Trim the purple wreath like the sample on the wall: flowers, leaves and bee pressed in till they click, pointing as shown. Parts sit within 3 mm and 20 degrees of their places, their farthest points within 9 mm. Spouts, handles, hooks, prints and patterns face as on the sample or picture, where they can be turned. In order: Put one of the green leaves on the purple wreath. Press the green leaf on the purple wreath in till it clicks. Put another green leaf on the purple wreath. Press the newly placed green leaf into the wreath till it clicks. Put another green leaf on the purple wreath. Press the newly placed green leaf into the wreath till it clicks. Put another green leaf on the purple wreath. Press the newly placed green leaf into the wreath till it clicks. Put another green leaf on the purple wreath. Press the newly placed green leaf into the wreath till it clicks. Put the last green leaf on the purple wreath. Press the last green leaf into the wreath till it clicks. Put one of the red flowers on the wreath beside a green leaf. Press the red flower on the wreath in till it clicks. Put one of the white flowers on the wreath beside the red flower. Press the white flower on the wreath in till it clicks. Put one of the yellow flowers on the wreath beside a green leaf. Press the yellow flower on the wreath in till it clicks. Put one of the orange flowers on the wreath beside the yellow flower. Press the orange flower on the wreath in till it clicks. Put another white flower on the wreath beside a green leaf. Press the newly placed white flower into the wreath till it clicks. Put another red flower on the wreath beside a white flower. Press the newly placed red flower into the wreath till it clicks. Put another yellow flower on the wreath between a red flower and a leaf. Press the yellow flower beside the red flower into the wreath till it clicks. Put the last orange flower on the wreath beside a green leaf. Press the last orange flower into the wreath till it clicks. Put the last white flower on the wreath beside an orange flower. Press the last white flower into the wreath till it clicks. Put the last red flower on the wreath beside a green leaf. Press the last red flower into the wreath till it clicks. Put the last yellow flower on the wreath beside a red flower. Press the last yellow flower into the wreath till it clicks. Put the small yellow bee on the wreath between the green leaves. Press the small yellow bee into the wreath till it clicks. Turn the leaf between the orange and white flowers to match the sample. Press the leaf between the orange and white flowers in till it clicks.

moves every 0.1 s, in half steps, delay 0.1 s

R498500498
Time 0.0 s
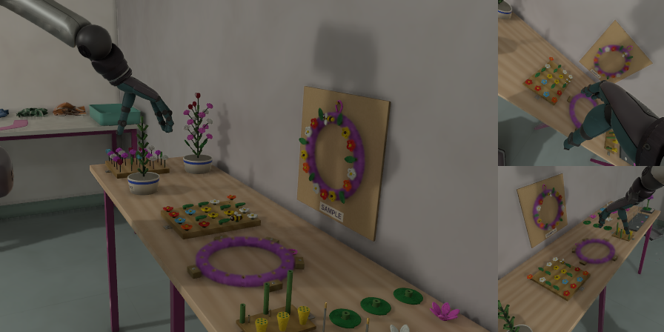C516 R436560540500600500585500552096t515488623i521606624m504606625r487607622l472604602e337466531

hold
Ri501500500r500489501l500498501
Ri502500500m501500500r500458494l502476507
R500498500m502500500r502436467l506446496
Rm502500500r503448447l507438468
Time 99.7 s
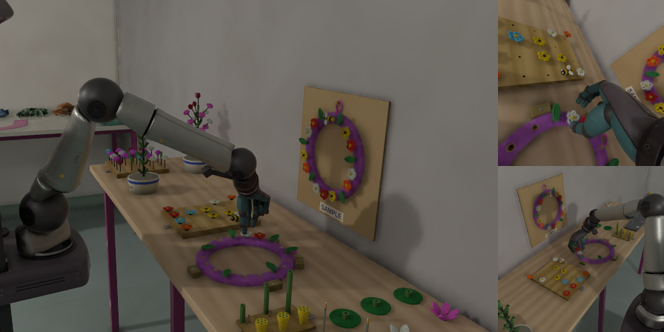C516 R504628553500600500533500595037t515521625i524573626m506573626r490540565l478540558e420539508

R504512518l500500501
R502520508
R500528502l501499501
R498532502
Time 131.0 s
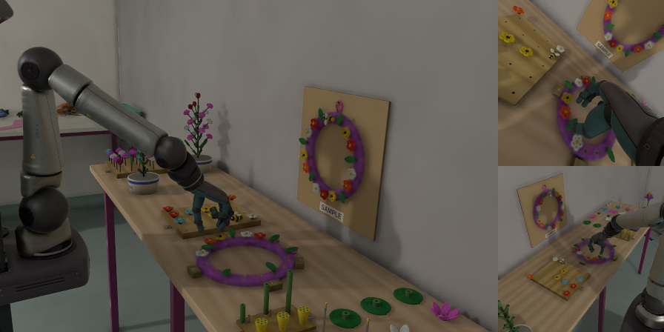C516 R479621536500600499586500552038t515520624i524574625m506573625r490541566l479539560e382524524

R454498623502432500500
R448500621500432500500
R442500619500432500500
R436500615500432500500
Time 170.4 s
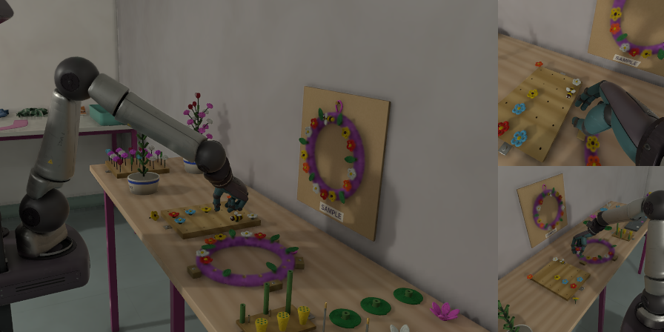C516 R487618561470589536586509551021t515529624i524565625m506565626r490540566l479539559e403529522

R502490592472544507500
R480494588474546503500
R456496579476546496500
R437500571478546490500
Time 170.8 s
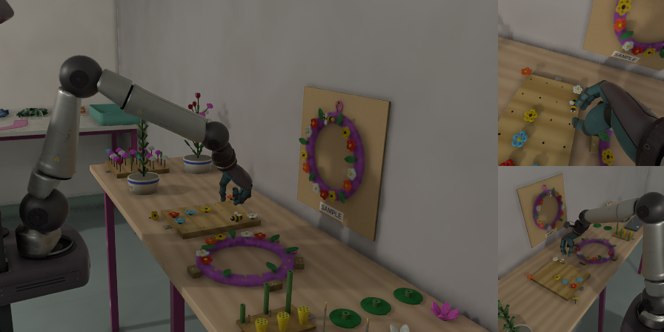C516 R490617574470591528593520532022t515528624i524566626m506565626r490540566l479539559e401528531

R415504558478546486500
R401506550480544482500
R387508540480542478500
R379510534481540474500
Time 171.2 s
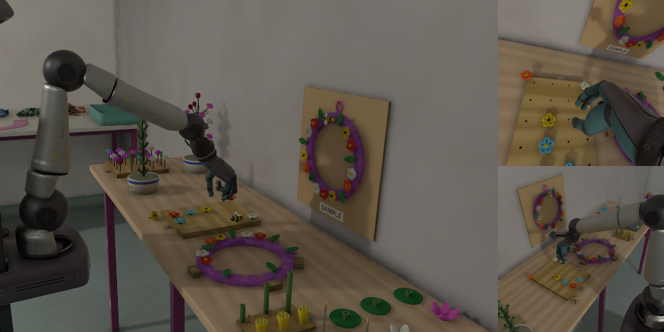C516 R479618586483596521598517502022t515528624i524566626m506565626r490540566l479539559e389525535

R373512528479538470500
R370514521477538468500
R366514517477536466500
R364514513477534466500
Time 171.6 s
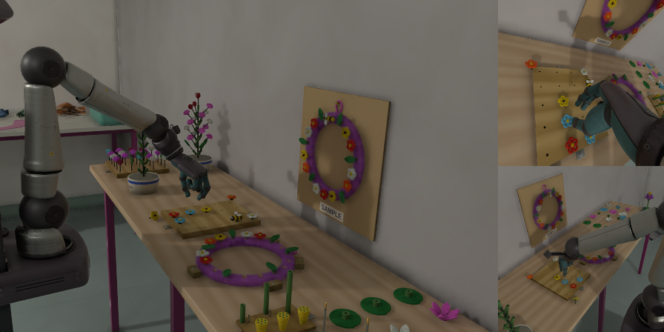C516 R462620590498599513598505483022t515528624i524566626m506565626r490540566l479539559e379524532

R364512509477532466500
R368514505477530468500
R384512502479524472500
R406512500480518478500
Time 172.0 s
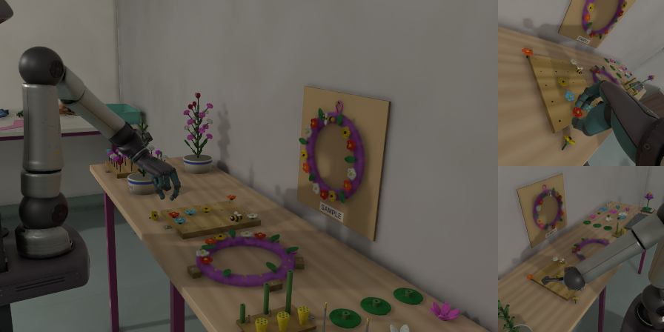C516 R439622592519598497592481465022t515528624i524566626m506565626r490540566l479539559e378524534

R438508499486512488500
hold
hold
R496500498500502500500
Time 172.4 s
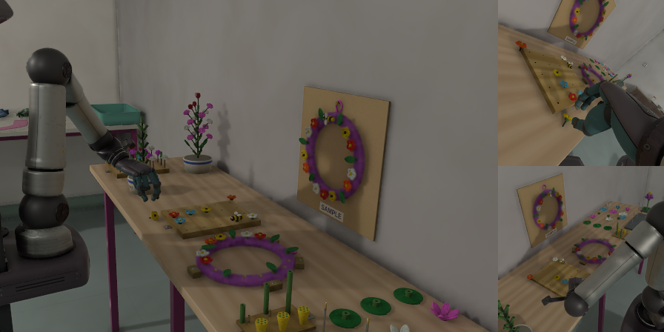C516 R427624592528595487586469460022t515528624i524566626m506565626r490540566l479539559e379525541

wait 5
R502500498
hold
hold
R508522492500506500500
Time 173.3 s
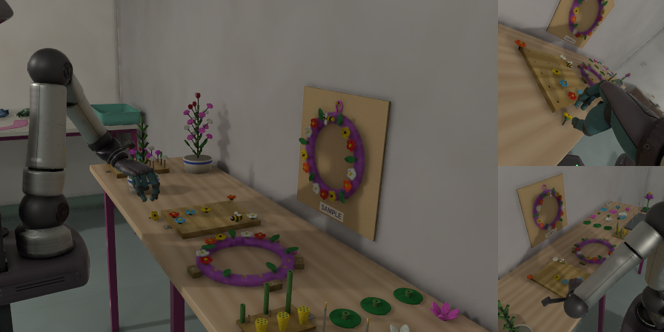C516 R427624592528595487586469459022t515528624i524566626m506565626r490540566l479539559e379525542

R514540488500510500500
R518550488500512500500
R516544490
R512538492
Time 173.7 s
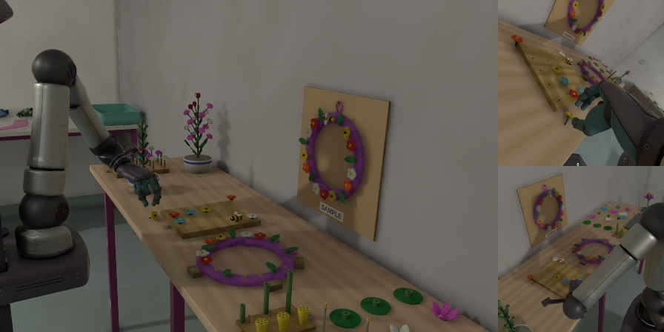C516 R428627591528595486584469456022t515528624i524566626m506565626r490540566l479539559e381526546

R510532492
R506522494
hold
R500504496
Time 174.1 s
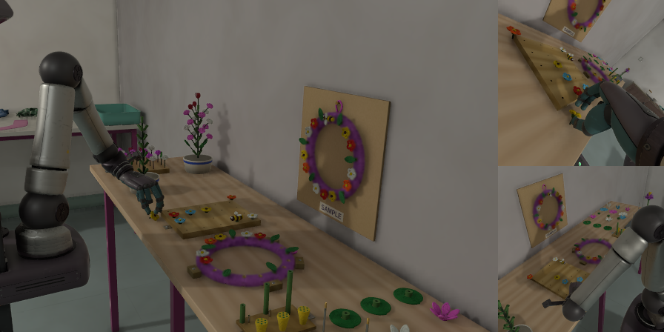C516 R430634590528595485583469454022t515528624i524566626m506565626r490540566l479539559e383527551

Rt500506500i500494500m500495500
hold
Ri500494500m500494500
Rt500505500i500494500m500494500
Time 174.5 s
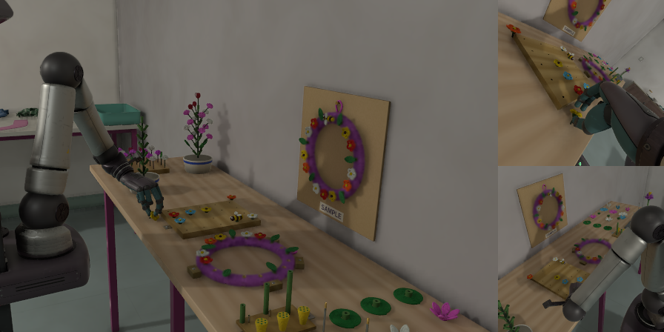C516 R431635590527595485583469454015t515532624i524562626m506562626r490540566l479539559e383528551

Rt500504500i500494500m500494500
Rt500504500i500494500m500494500
Rt500502499i500498499m500499499
Rt500507497i499497498m500498498r500500499l500500499
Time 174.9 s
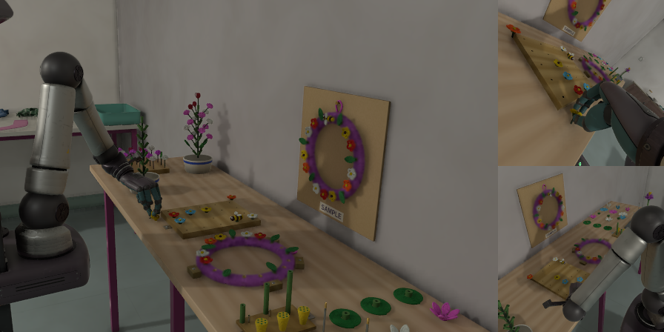C516 R431635590528595485583469454007t515535625i524557626m506557626r490540566l479539559e383528551

Rt501509497i499497498m500497498r500500497l500500497
Rm500496498
Ri499496499r500500497
Ri499495499r500500497l501501498
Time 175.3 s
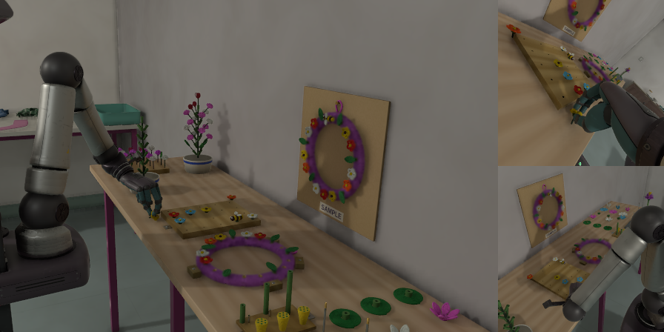C516 R431635590528595485583469454006t515536624i524556625m506557626r490540563l479539557e383528551

Rl501501498
Rr500500497l501501498
Rl500500498
hold
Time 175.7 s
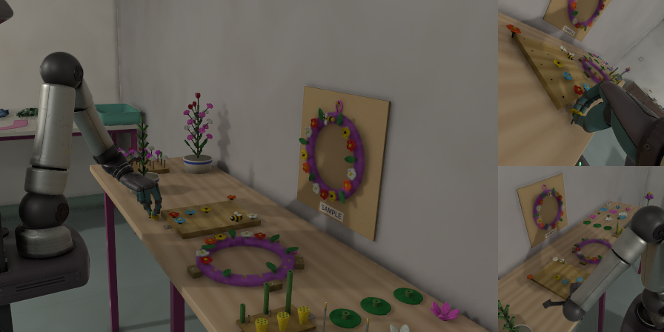C516 R431635590528595485583469454006t515536624i524556626m506557625r490540560l479540554e383528551

Rr500501498l500501498
hold
hold
Rr499501499
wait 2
R500492498
R500484498
R500476498
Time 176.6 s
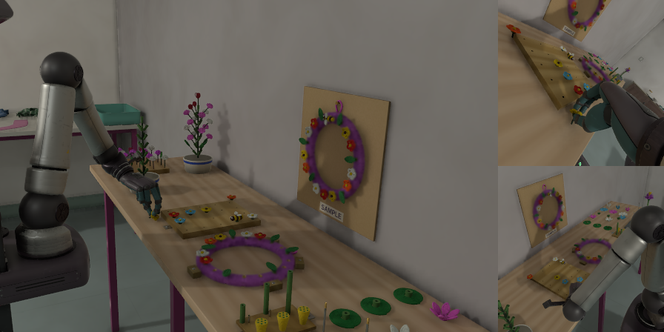C516 R431634590528595485583469454006t515536624i524556626m506557625r490542557l479541552e383528551

R500476498
R500482498
hold
hold
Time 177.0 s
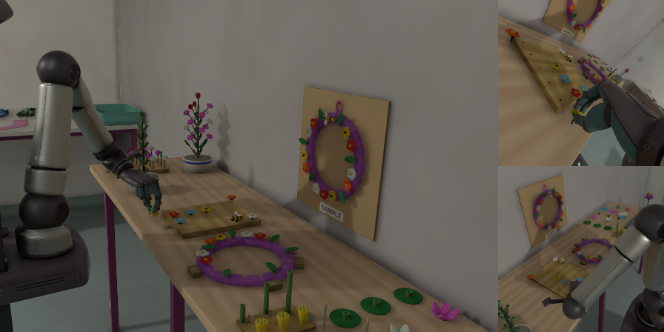C516 R431631590527595485583469454006t515536624i524556626m506557625r490542557l479541552e382527548

hold
R500498498
hold
R500496498
R500480498
R502462500
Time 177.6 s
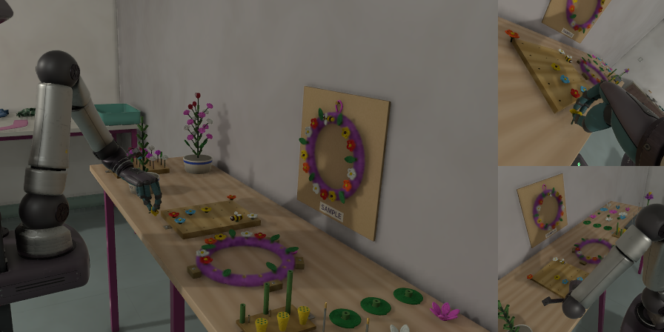C516 R431631590527595485583469454006t515536624i524556626m506557625r490542557l479541552e382527548

R514456510500504500500
R530462523498512498500
R555468539496522496500
R579470554496530494500
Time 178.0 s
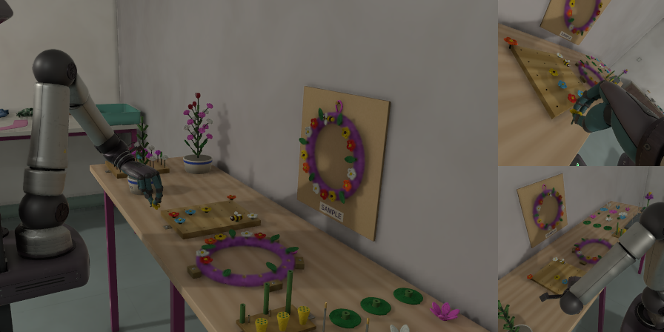C516 R432625591527595484582469453006t515536624i524556626m506557625r490542557l479541552e381526545

R599474564496538494500
R611480566494542492500
R621490564494544492500
R625500560494544492500
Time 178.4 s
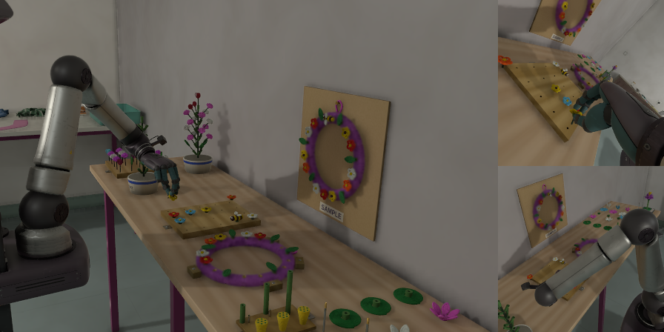C516 R446621601526594477571465439006t515536624i524556626m506557625r490542557l479541552e388531559

R623510554494542494500
R617518546494538494500
R599520536494532494500
R578522526496524496500e561576559
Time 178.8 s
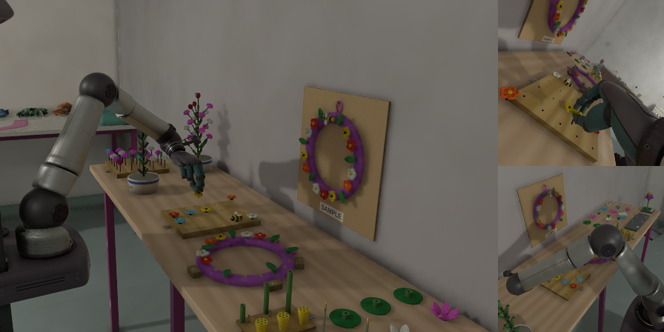C516 R465622610523592467554460426006t515536624i524556626m506557625r490542557l479541552e399543577

R548526515498516496500
R526530507
R508530500
R502526498
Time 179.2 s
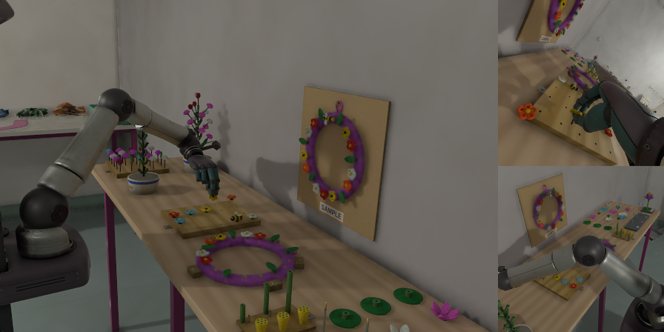C516 R475626613521591463545458421006t515536624i524556626m506557625r490542557l479541552e407553584

R500518498
R500512498t502506499i499496499m500497499
Rt501502500i500499500m500499500
Rt500499500i500501500m500501500
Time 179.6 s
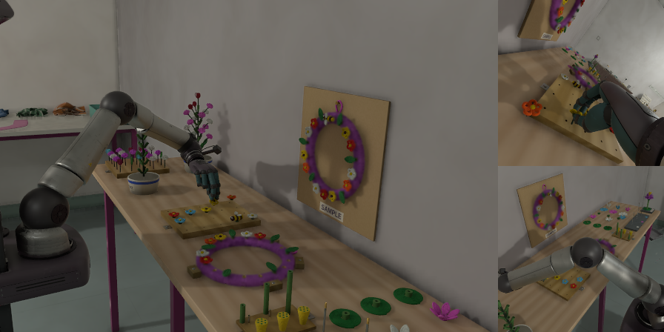C516 R475629613521590463544457421006t515535624i524556626m506557625r490542557l479541552e407555586

Rt500497500i500503500m500503500
Rt500495500i500505500m500505500
Rt500491499i500510499m500508499r500500503l500499503
Rt500495500i500508500m500507500r500499504
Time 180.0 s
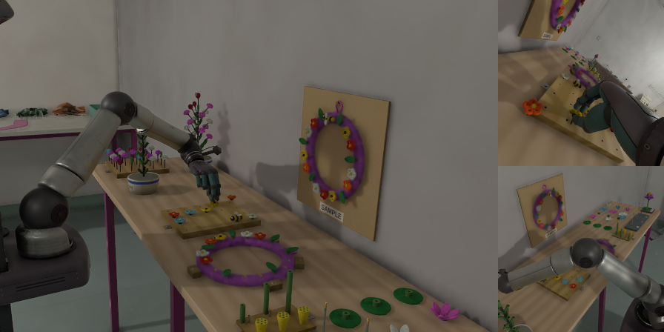C516 R475630613521590463544457421011t515533625i524559626m506559626r490542557l479541552e407555586

Ri500505500m500504500r500499503
Ri500501500r501498504l501498503
Rl501498503
Rr500499503
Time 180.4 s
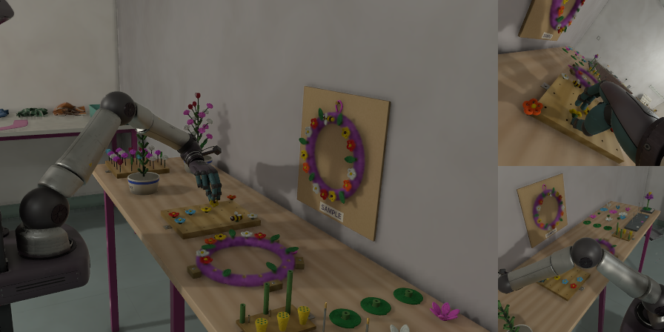C516 R475630613521590463544457421023t515527625i524566626m506566625r490540562l479539556e407555586

Rr500500502l500500502
R498496498t500496500i500504500m500504500
R496484504r500501501
R492468510r500501501l500501501
R490456516
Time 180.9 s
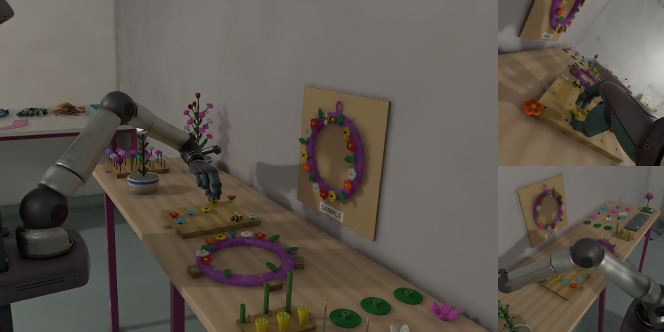C516 R475629614521591463544457421030t515524625i524569626m506569625r490540565l479538559e407555586

R488454516
R492466512
hold
R498490500
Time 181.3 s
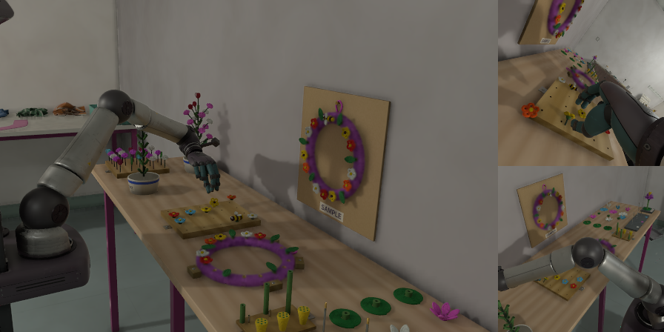C516 R473623616521591463544457421031t515524625i524570626m506570625r490540566l478539559e406554585

hold
hold
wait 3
R502496498504494500500t500495500i500505500m500506500
R504494498508486500500
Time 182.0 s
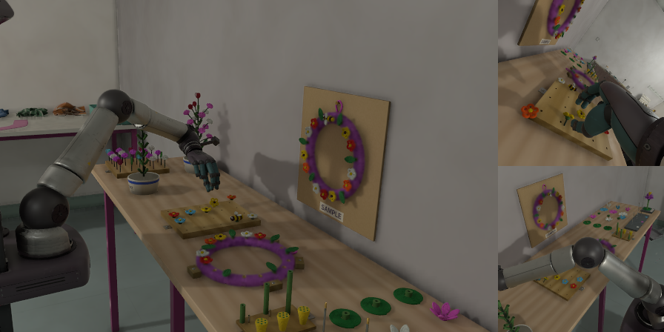C516 R473622616521590463544457421031t515524625i524570626m506570625r490540566l478539559e405554585

R508490498512476500500
R512488498516468500500m500501500
R514486498520462500500
R516486496522458500500
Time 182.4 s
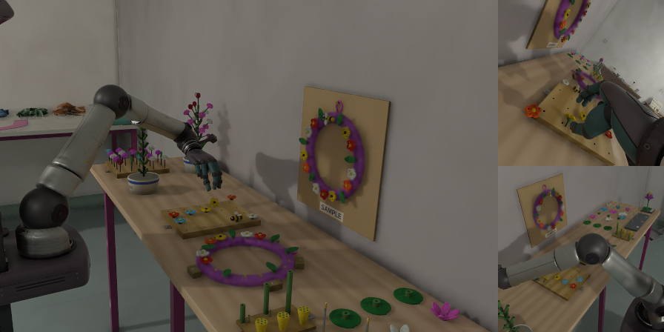C516 R474621617524592470552461424041t515519625i524575626m506575625r490540566l478539559e404549581

R516486496524456500500
R516486496524454500500
R516486496524454502500
R516488496524454504500
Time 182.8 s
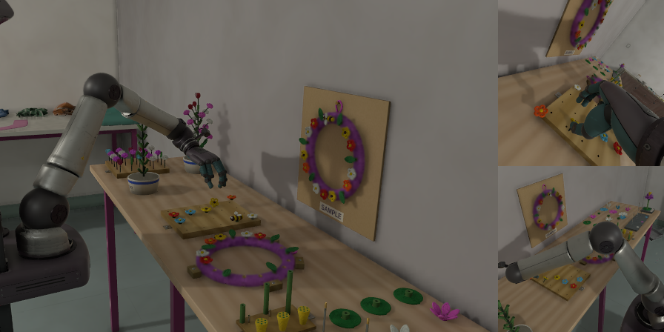C516 R477619617529595487569470434041t515519625i524575626m506575625r490540566l478539559e400540571

R516488494524456504500
R516488494524456506500
R514488492524456506500
R514490492524456506500
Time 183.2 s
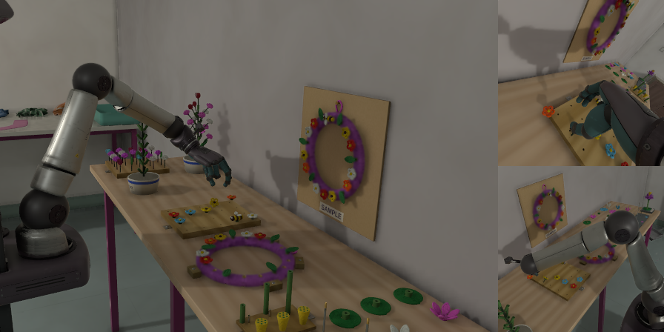C516 R480618618527596507584480450041t515519625i524575626m506575625r490540566l478539559e398534560

R514492492522454506500
R514494492522454508500
R512494492522454508500
R512494490524456510500
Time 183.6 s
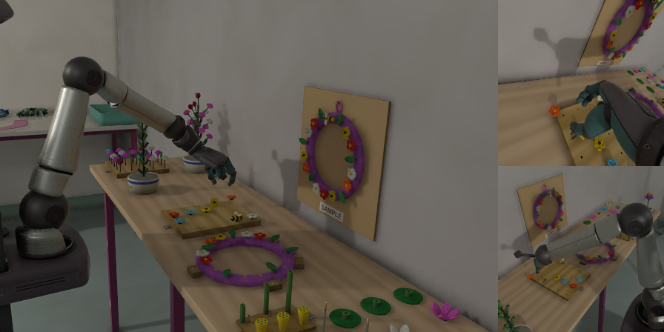C516 R482617618521595522594487467041t515519625i524575626m506575625r490540566l478539559e396530550

R512496490524456510500
R512498488524456510500
R512500488524456510500
R510500486526458511500
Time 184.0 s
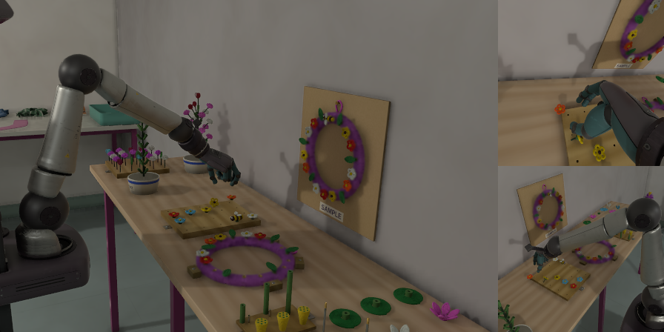C516 R483617617506592538600497493041t515519625i524575626m506575625r490540566l478539559e397528542

R510502484526458511500
R506506482526460511500
R504508480528460511500e601548370
R500510478530460513500
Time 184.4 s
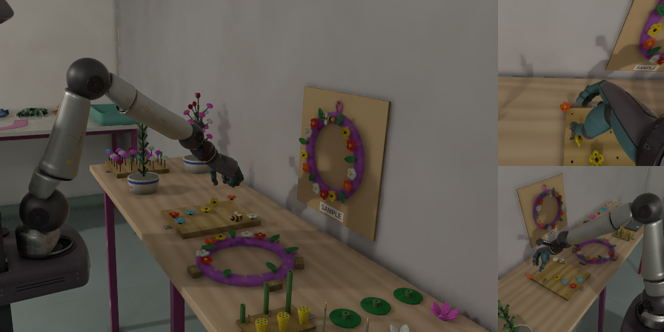C516 R484618616490586549599503515041t515519625i524575626m506575625r490540566l478539559e407530529

R497514474532462513500
R493518470534464513500
R485524464538468511500
R479530462538472511500
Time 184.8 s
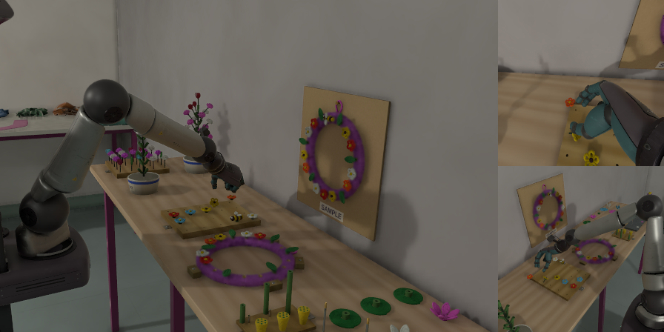C516 R484620613475578557594505533041t515519625i524575626m506575625r490540566l478539559e424542507

R477530464536480509500
R477526470530486507500
R482518480520494502500
hold
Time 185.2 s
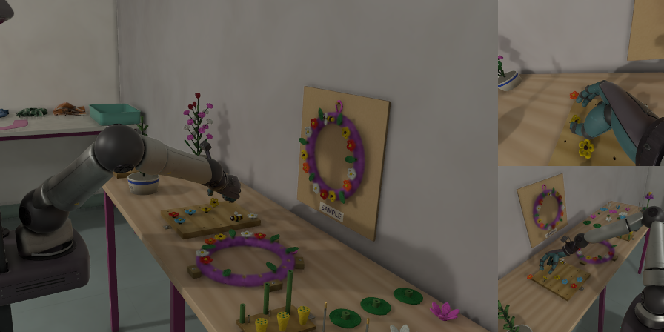C516 R480624608462564567588502547041t515519625i524575626m506575625r490540566l478539559e435563486

hold
hold
hold
hold
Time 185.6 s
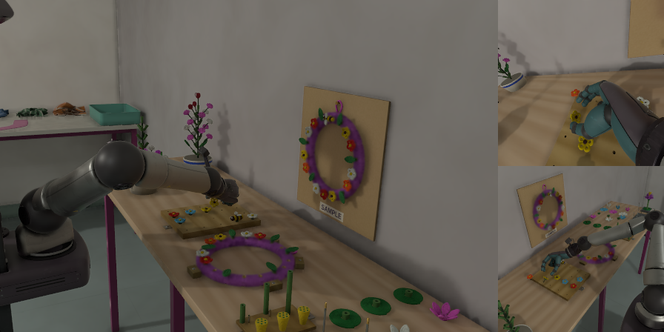C516 R479625606461559570587500549041t515519625i524575626m506575625r490540566l478539559e436568482

hold
hold
R496498500
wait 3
R496514510500496500500
R492528518498492500500
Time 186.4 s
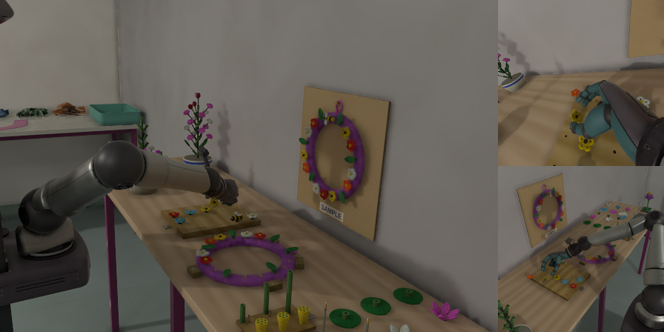C516 R478625606461559570587500549041t515519625i524575626m506575625r490540566l478539559e436568482

R492536520
R492532516
R492526512
R492520510
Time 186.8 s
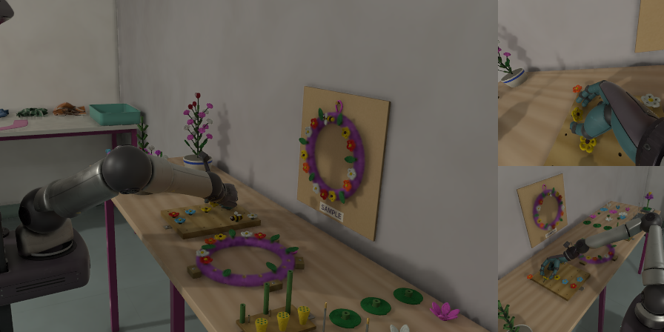C516 R477630609458560568586501552041t515519625i524575626m506575625r490540566l478539559e439571484

R494514506
hold
hold
Rt500506500i500494500m500495500
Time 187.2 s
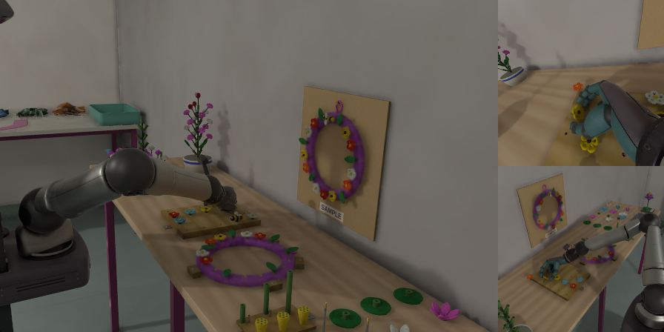C516 R477633610458560568586500552041t515519625i524575626m507575625r490540566l478539559e440572485

hold
Rt500506500i500494500m499495500
R498500500500500500500t500505500i500494500m499495500
Rt500505500i500494500m499495500
